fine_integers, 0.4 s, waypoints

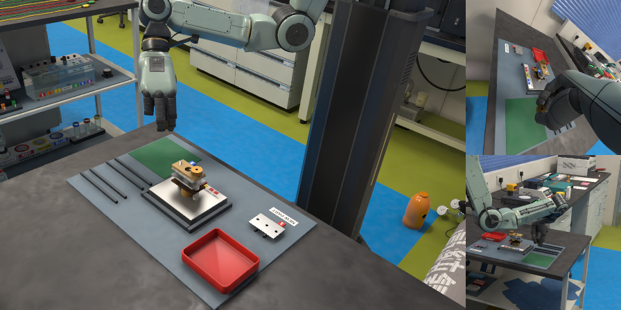R 515 -159 111, 0 1 -100, 59 81 0, 15, tips 19 37 148, 31 70 150, 8 73 150, -13 51 67. Base. Camera 1066 584 641, -61 -57 -56, -71 70 8
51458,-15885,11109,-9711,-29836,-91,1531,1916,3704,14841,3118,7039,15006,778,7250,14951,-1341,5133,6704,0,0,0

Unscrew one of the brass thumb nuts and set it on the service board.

49370,-20356,5046,-13568,-28313,-10,84,2063,4863,14545,2983,6433,14801,762,6710,14726,-1338,5107,6746,-1,0,2
